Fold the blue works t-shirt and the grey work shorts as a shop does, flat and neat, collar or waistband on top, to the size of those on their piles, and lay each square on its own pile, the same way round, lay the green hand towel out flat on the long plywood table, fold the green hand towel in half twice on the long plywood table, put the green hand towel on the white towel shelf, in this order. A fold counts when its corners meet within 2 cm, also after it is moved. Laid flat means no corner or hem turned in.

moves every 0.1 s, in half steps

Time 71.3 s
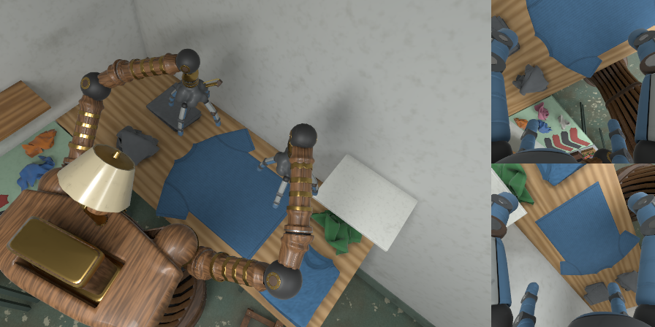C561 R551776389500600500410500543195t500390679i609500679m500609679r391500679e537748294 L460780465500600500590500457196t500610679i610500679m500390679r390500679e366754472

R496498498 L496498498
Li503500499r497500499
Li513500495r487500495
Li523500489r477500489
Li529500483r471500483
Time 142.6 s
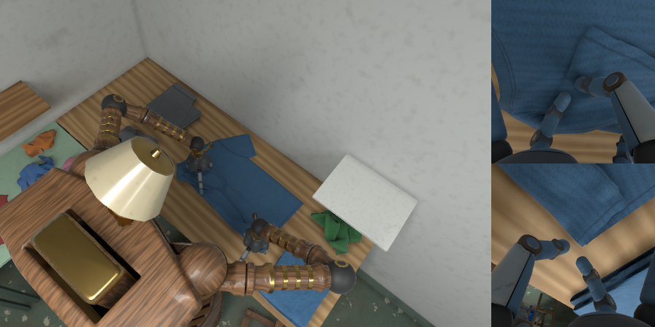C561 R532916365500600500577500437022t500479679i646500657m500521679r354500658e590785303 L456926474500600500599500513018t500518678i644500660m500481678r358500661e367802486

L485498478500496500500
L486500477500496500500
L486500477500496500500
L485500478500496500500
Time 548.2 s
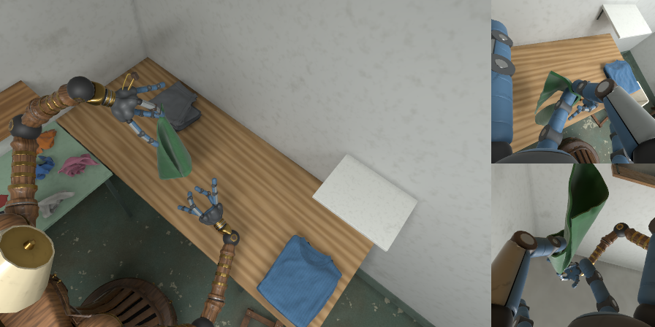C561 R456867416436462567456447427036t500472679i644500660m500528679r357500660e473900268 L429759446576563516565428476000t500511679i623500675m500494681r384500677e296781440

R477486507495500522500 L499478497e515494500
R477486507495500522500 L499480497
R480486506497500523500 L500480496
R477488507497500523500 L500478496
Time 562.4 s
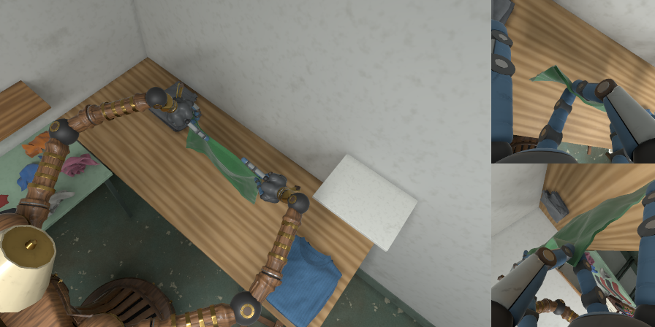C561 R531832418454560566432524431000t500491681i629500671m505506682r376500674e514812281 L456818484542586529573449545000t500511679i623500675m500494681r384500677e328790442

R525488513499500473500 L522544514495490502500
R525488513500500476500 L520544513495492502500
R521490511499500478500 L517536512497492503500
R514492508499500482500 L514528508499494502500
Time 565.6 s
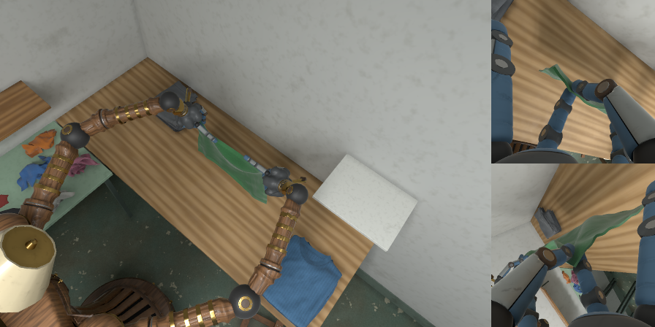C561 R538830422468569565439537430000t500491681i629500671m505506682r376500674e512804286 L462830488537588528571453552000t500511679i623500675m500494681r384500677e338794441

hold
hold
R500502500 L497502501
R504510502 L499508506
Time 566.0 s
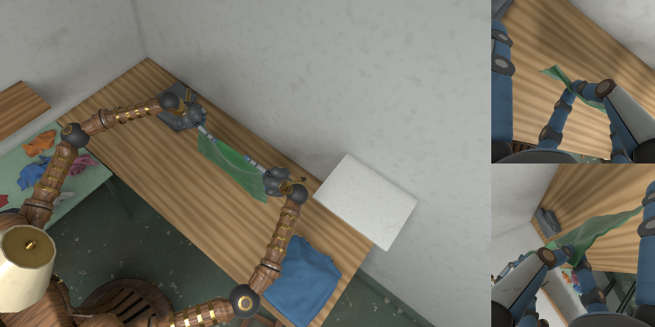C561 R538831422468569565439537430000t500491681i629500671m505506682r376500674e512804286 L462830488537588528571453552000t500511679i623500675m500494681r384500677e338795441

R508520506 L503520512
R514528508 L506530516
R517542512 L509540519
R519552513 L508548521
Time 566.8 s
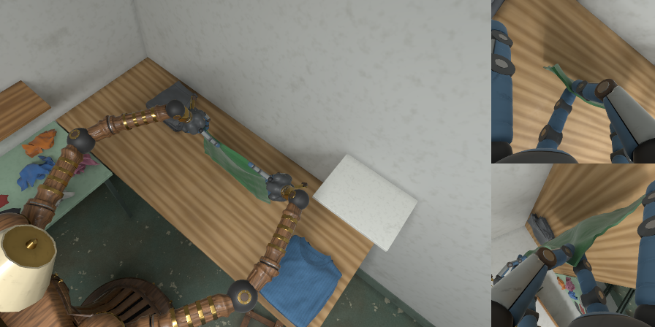C561 R544852425469570565440538430000t500491681i629500671m505506682r376500674e511814291 L464852494537588528571453552000t500511679i623500675m500494681r384500677e340805441

R480552480501496492500 L480554480501502498500
R474548474500496491500 L476550474501504498500
R470542469499494488500 L470542469501504498500
R465534465499494487500 L464538462499506497500
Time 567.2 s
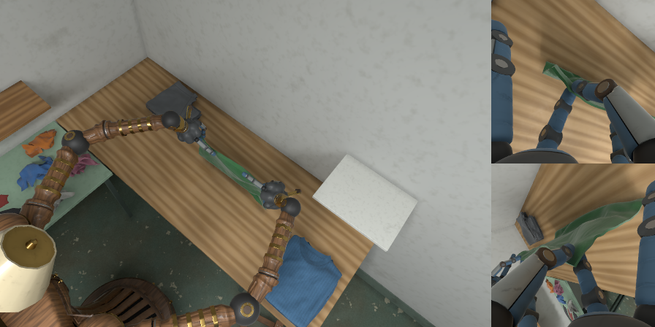C561 R538863420472572564446543428000t500491681i629500671m505506682r376500674e513820281 L459863488540587528572452550000t500511679i623500675m500494681r384500677e331812443

R461530459499494488500 L460532461499506497500e458540506
R460528456500492489500 L459530458501504498500
R461528459499492488500 L460528456501504498500
R463528460499492487500 L461530459499506497500
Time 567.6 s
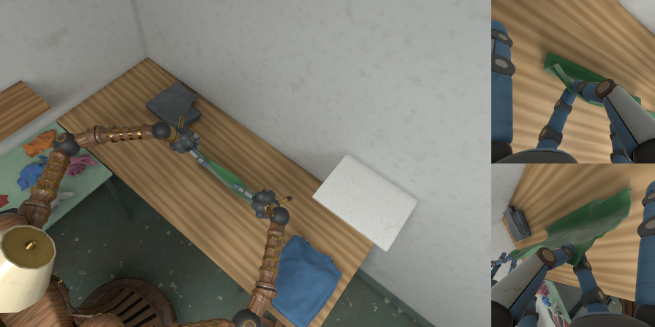C561 R530870411476575562454547425000t500491681i629500671m505506682r376500674e515823268 L451869479542586527573450547000t500511679i623500675m500494681r384500677e319819445

R463530460499492487500 L462532462499506497500
R462530462499492487500 L462534462500506500500
R462532462499492487500 L462536462500506500500
R464534462499492487500 L464536462501506498500
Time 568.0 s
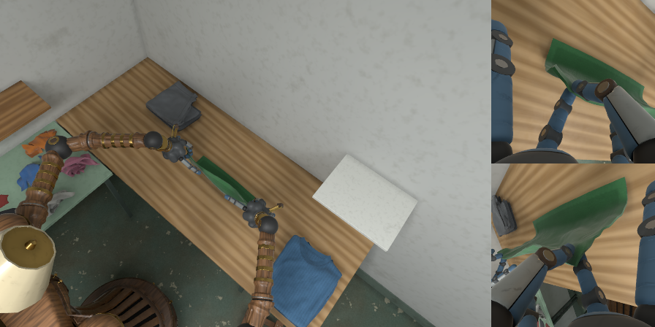C561 R523878402481577561463552423000t500491681i629500671m505506682r376500674e516825257 L443878470545586526574448543000t500511679i623500675m500494681r384500677e309825444

R466538463499492487500 L466538463501506498500
R465538465499492488500 L465538465499506497500
R467538466499492488500 L466540463499506497500
R468538464497492486500 L467540466501506498500
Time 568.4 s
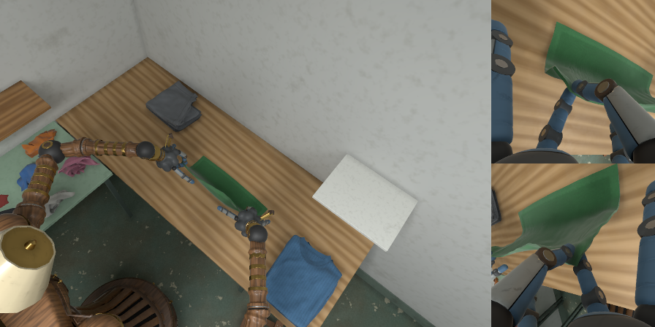C561 R516887394485579560473555421000t500491681i629500671m505506682r376500674e515827249 L436886462548584525575446539000t500511679i623500675m500494681r384500677e299832442

R467536466499492487500 L467538466501506498500
R467538466499494488500 L466538463500506500500
R467540466499494488500 L468540464500504500500
R468540464499494488500 L467542466501504498500
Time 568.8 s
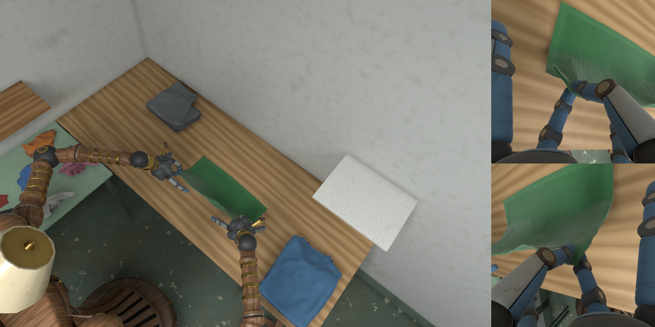C561 R509896386490580559482556419000t500491681i629500671m505505682r376500674e515828242 L430896454549584523576446536000t500511679i623500675m500494681r384500677e291839440

R467540466499492488500e493522477 L467542466501506498500
R467540466499492488500e493522477 L467540466499506497500
R469540467499494488500 L467542466501506498500
R469542467499494488500 L469544467
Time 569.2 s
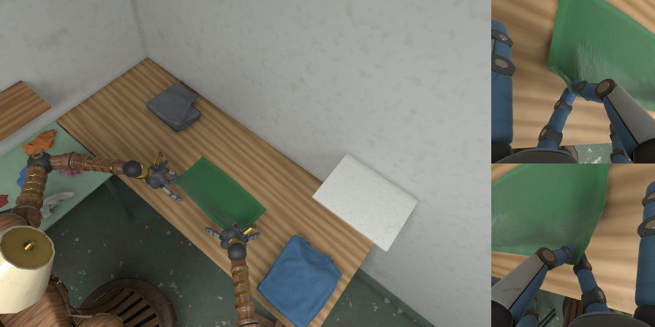C561 R503905379494581558491557419000t500491681i629500671m505505682r376500674e513832235 L423905447552583522576444533000t500511679i623500675m500494681r384500677e283846436

R469542467500494489500 L470542469500504500500
R469542467500496491500 L469544467500504500500
R469542467499496493500 L469544467501504498500
R469542467499496493500 L469542467
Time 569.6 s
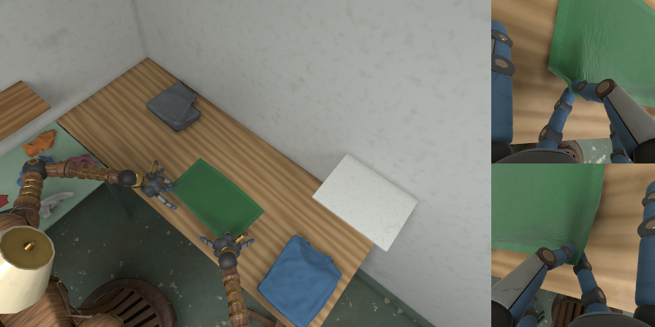C561 R496915372498582558498558418000t500491681i629500671m505505682r376500674e511838230 L416915440553582521576443530000t500511679i623500675m500494681r384500677e276853430

R467540466499496493500 L467540466500502500500
R467538466500496496500 L468536464500504500500
R472530468500498496500 L471530467
R476522474 L476522474
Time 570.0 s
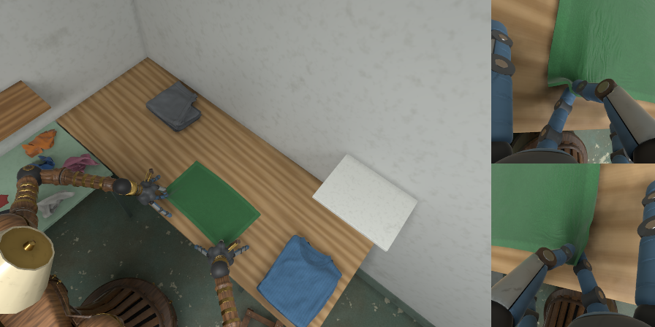C561 R490923365500582558501558418000t500491681i629500671m505505682r376500674e507844223 L410923432554582520577443529000t500511679i623500675m500494681r384500677e269859425

R484514482 L484514482
R490506489 L491506490
R495502496 L496502494
hold
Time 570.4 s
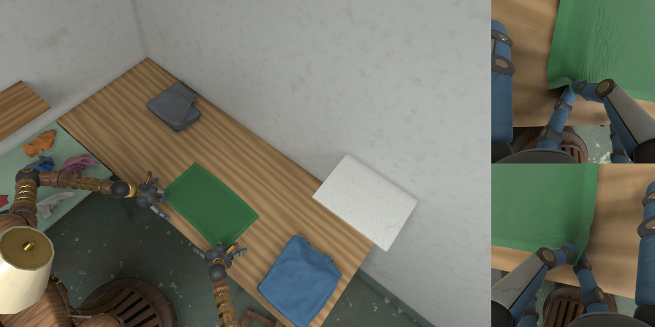C561 R488925363500582558501558418000t500491681i629500671m505505682r376500674e506846221 L408925430553582520577443529000t500511679i623500675m500494681r384500677e267861423

hold
R499498497
hold
hold
L497500501
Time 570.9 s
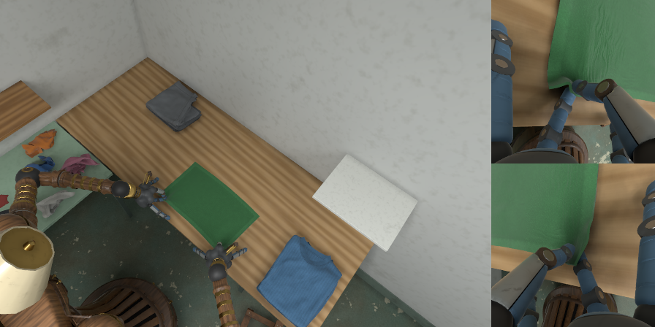C561 R488925363500582558501558418000t500491681i629500671m505505682r376500674e506846221 L408925430553582520577443529000t500511679i623500675m500494681r384500677e267860423

L497500503
R500500500
hold
hold
hold
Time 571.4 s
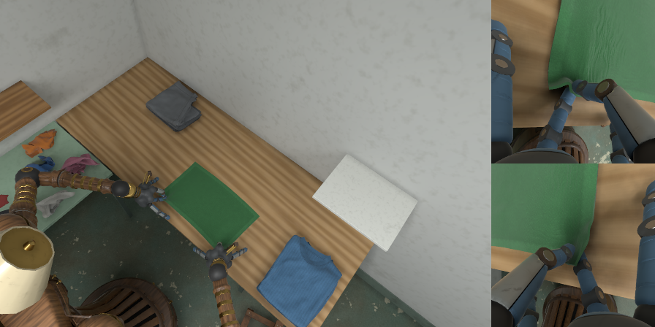C561 R489925363500582558501558418000t500491681i629500671m505505682r376500674e506846221 L408925431553582520577443529000t500511679i623500675m500494681r384500677e267860423

R497498497 L497498497
L495498496
R498498495 L492498494
R498498495 L489500491
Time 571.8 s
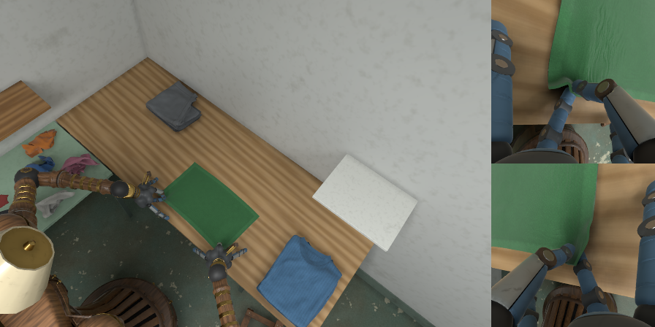C561 R488925362500582558501558418000t500491681i629500671m505505682r376500674e505846221 L407925430553582520577443529000t500511679i623500675m500494681r384500677e266860423

R496498494 L486500487
R495498491 L482498486
R497498492 L484498486
R498498495 L488500488
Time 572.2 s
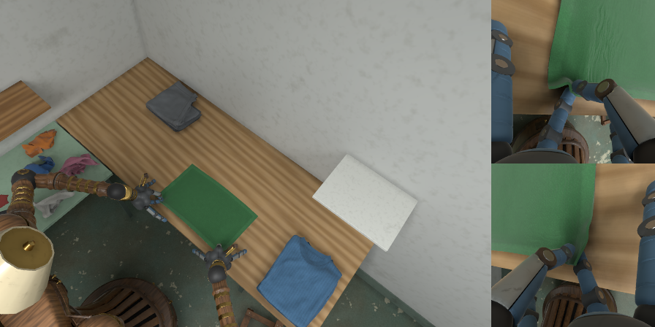C561 R488925361500582558501558418000t500491681i629500671m505505682r376500674e505846219 L404925427553582520577443529000t500511679i623500675m500494681r384500677e263861421

R497500497 L492500494
R497500497 L495498496
L497498497
hold
hold
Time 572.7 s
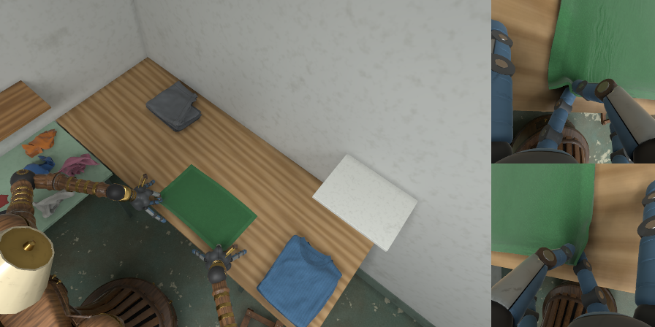C561 R488925360500582558501558418000t500491681i629500671m505505682r376500674e505846219 L403925426553582520577443529000t500511679i623500675m500494681r384500677e262861420

hold
R500496500t500532477i502500499m495454465r493500496 L500498500t500472479i503500498m500541465r497500499
R499496502t500515488i505500496m495477483r491500494 L502496501t500487490i513500491m500520483r486500492
R498496504t500492498i513500490m495507497r484500489 L502496501t500504497i521500485m500491498r483500490
R498494504t500486499i513500490m494517499 L502496501t500511500i519500486m500483499r475500483e507496505
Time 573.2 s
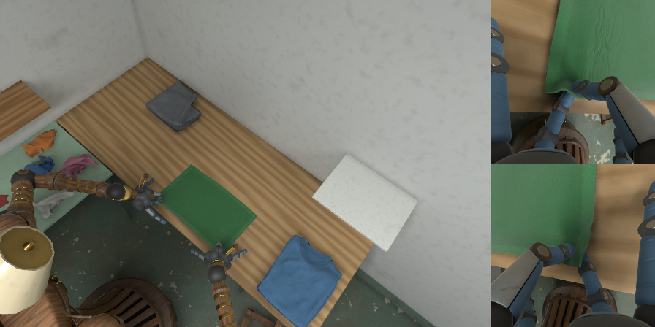C561 R488924361500582558501558418002t500488679i634500667m505509680r367500668e505846220 L404924427553582520577443529003t500512677i635500667m499490679r370500669e263861420

R498494504t500486499i512500491m492521499 L502494501t500513502i512500491m501485499r481500486e507496505
R498496504i506500495m497514499 L503494499t500509502i506500494r489500491e507496505
R498496504t500498500i505500496m500504499r495500496 L504496500t500502501i505500495m500497500r496500496e507498505
R498494504t500501501i504500496r495500496 L504496502t500499500e507500505
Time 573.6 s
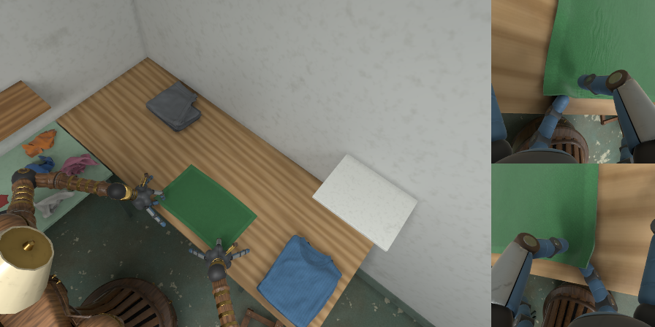C561 R488924362500582558501558418027t500477679i644500660m499524679r360500663e506846221 L405924427553582520577443529026t500523679i644500659m500477679r355500658e264860421

Ri503500497m501498500r495500496 L502496501e507500505
R499496502t500501500i503500497r495500495 L502496501m500501500e505498504
Ri505500496 Le505498502
R498498499r496500496 L501498498
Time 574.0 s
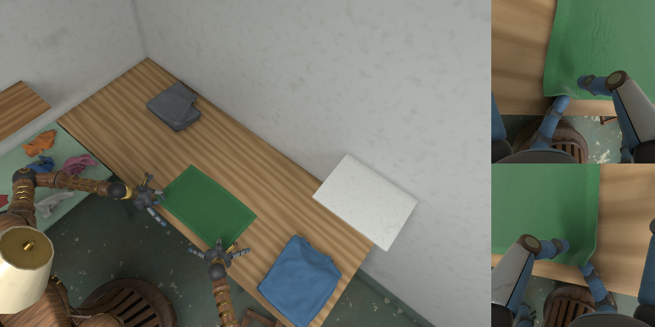C561 R488923363500582557501557418025t500478679i645500659m500522679r359500662e506845221 L406923427553582520577443529025t500522679i646500657m500478679r354500657e264860422

Ri502500498r497500497
Rr497500497 L498498499
hold
R498498495r497500497 L496498498
R500498491r497500497 L493498497
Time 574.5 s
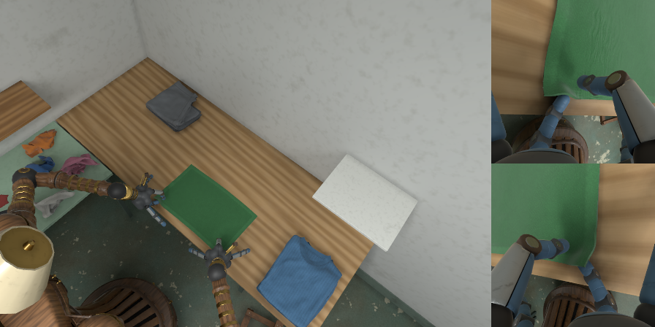C561 R488923362500582557501557418024t500478679i646500658m500522679r361500663e506846221 L405923427553582520577443529024t500522679i646500657m500478679r354500657e264860422

R499498487r494500494 L485498494
R498498479 L480498491
R498498471 L472498490
R498496464 L466496487
